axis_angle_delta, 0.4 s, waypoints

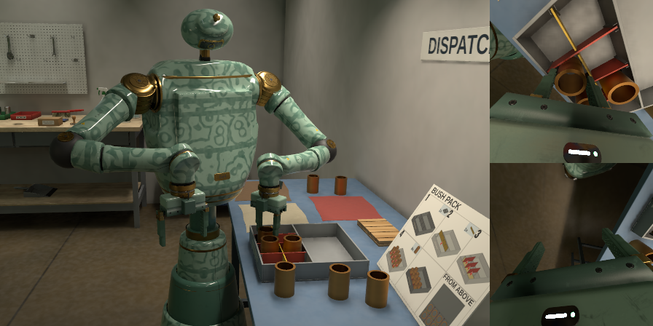R 352 -239 156, 0 0 -100, 0 100 0, 110. L 291 85 81, 0 -1 -100, 95 30 0, 55. Base. Camera 1352 -695 634, -81 53 -24, 54 84 1

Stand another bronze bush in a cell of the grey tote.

right position: 0.0 0.0 0.0
left position: 0.0 0.0 0.1; rotation: -0.90 -0.44 -0.03 0.1; gripper: 6.8
base: 0.0 0.0 0.0
